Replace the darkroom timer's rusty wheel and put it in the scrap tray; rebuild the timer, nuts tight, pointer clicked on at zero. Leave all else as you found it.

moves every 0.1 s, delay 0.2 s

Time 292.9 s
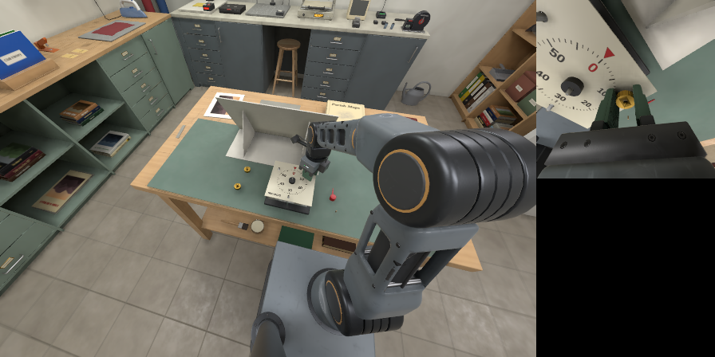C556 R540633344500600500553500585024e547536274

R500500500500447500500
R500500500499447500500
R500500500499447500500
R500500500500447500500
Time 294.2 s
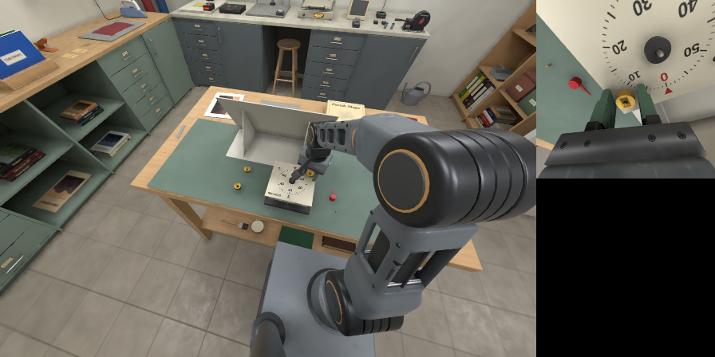C556 R540633344500600500416500554034e547536274

R500500500500550500500
R500500500500550500500
R500500500500552500500
R500500500500552500500
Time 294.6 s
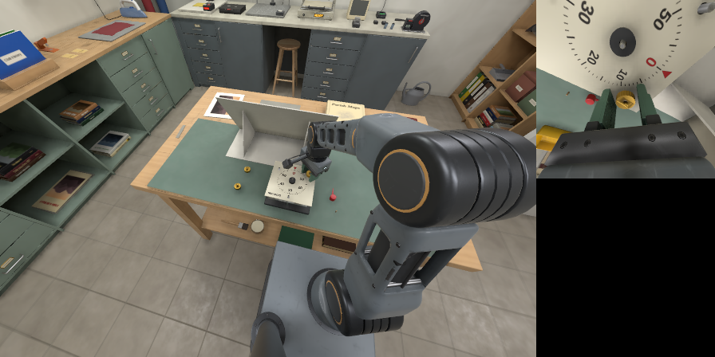C556 R540633344500600500468500595034e547536274

R500500500500552500500
R500500500500551500500
R500500500500551500500
R500500500500551500500
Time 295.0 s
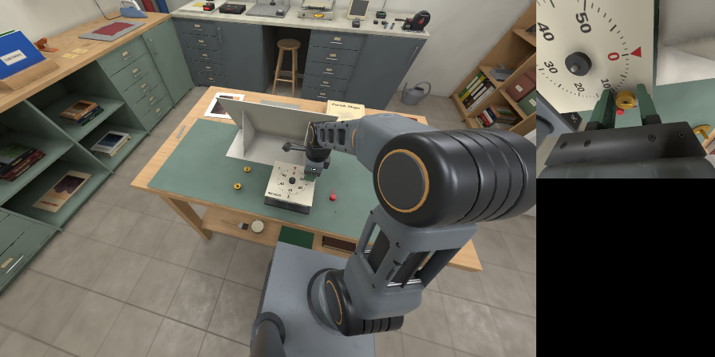C556 R540633344500600500543500590034e547536274

R500500500500551500500
R500499500500552500500
R500499500500552500500
R500500500500551500500
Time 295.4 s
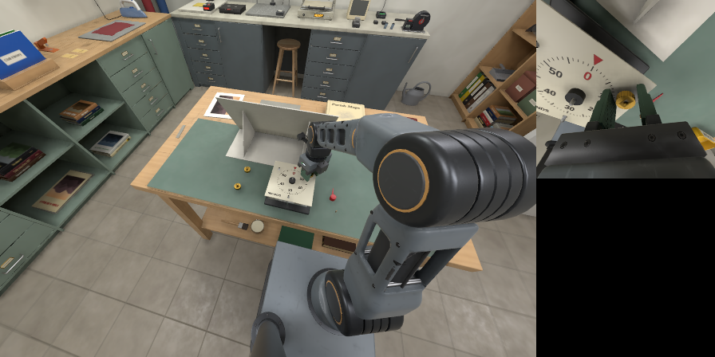C556 R540633344500600500593500536034e547536274

R500500500500551500500
R500500500500551500500
R500500499500551500500
R500500499500551500500
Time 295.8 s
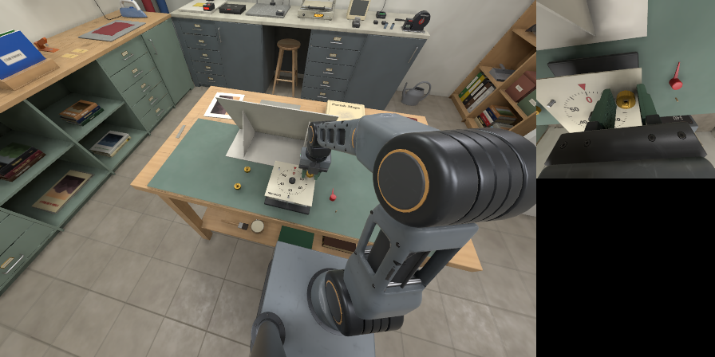C556 R540633344500600500593500462034e547536274

R500500500500551500500
R500500500500551500500
R500500500500551499500
R500500500501549499486
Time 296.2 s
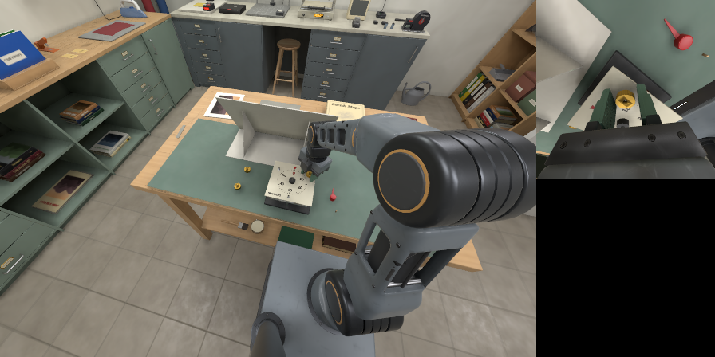C556 R540633344500600499542500409034e547536274

R500500500501538500500
R501500500500525500500
R501500500500513500500
R500500500500501500500
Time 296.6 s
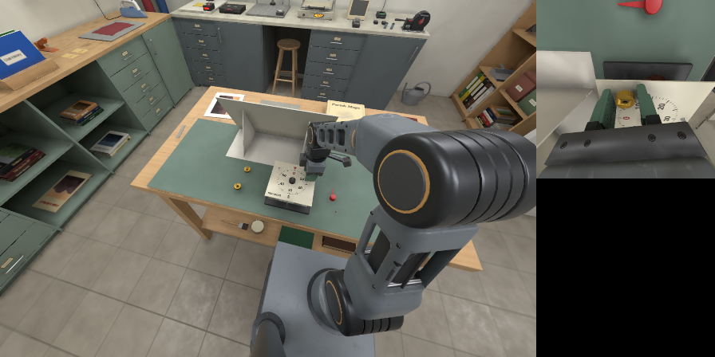C555 R540633344500600500486500401028e547536274

R500500500500478500500
R500500500500458500500
R500500500500449500500
R500500500499447500500
